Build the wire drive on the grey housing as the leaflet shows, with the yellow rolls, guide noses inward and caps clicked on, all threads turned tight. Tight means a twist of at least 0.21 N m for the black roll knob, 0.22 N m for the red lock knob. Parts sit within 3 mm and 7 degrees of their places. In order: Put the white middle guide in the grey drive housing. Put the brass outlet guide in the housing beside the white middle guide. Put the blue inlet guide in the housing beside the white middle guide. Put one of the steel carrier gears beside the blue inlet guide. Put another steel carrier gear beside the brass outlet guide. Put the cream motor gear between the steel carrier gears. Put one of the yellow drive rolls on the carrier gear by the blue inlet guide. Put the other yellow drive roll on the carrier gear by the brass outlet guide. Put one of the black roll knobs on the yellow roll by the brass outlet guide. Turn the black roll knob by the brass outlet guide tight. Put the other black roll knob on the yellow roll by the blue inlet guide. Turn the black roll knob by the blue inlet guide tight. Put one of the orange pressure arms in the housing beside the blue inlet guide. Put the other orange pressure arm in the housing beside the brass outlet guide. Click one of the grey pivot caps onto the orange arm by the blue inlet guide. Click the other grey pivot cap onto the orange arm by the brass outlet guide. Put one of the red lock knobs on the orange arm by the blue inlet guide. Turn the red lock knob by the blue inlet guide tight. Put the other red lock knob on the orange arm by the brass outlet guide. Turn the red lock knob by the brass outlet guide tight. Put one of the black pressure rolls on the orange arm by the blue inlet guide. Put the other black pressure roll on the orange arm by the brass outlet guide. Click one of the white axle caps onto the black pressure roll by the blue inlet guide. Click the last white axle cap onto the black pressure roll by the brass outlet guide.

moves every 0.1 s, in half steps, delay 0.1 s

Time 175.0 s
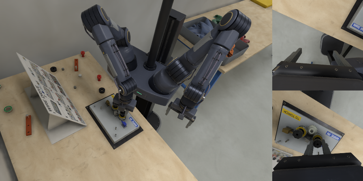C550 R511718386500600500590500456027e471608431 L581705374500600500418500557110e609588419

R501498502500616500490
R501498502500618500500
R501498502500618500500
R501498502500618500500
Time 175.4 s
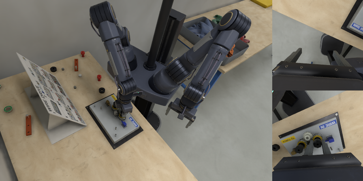C550 R511718387500600500526500403027e480604433 L581705374500600500418500557110e609588419

R502498501500620500500
R502498501500618500500
R502498501500616500500
R502498501500618500500e558490507
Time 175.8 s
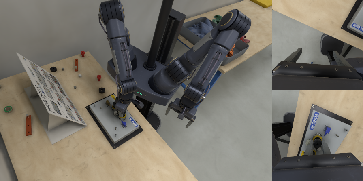C550 R511718387500600500446500416027e489601434 L581705374500600500418500557110e609588419

R500498500500618500500
R500498500500618500500
R500498500500618500500
R500498500500616500500
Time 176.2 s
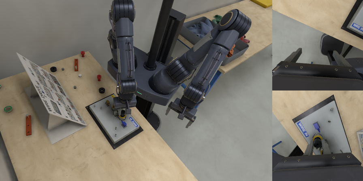C550 R511718387500600500401500485027e500599436 L581705374500600500418500557110e609588419

R500498500500616500500
R498498499500616500500
R498498499499618502500
R498498499499620502500
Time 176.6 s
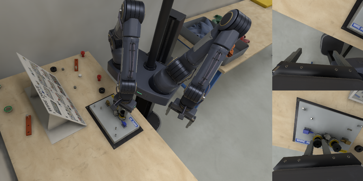C550 R511718387500600500422500562027e510599437 L581705374500600500418500557110e609588419

R498500499500620500500
R498498499500610500500
R498498501500572500500
hold
